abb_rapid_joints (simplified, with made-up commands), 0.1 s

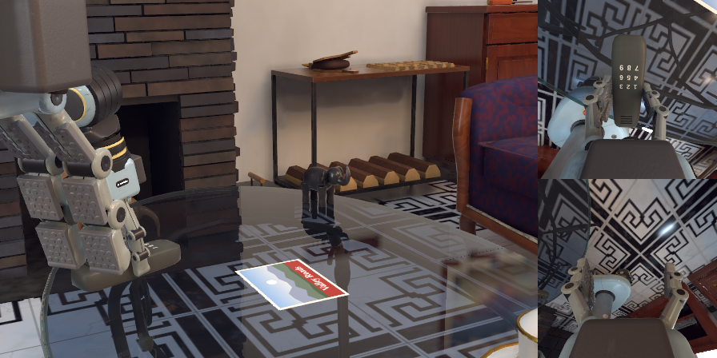R joints 52 0 63 0 -108 0, 629 -241 246, 0 0 -100, 0 -100 0, 104. L joints -2 -1 103 -10 -89 65, 362 272 50, 8 15 -99, 91 -42 1, 45. Torso joints 289. Camera 834 -455 377, -34 91 -25, 94 34 -2
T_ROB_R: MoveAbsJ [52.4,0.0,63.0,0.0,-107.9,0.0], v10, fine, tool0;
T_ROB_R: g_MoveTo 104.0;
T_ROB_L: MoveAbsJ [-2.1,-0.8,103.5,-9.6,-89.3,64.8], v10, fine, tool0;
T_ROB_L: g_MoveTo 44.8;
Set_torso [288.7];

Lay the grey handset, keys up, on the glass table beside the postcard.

T_ROB_R: MoveAbsJ [52.2,0.1,63.1,0.0,-107.8,0.0], v10, fine, tool0;
T_ROB_L: MoveAbsJ [-2.1,-0.9,103.5,-9.7,-89.4,64.8], v10, fine, tool0;
T_ROB_L: g_MoveTo 35.4;
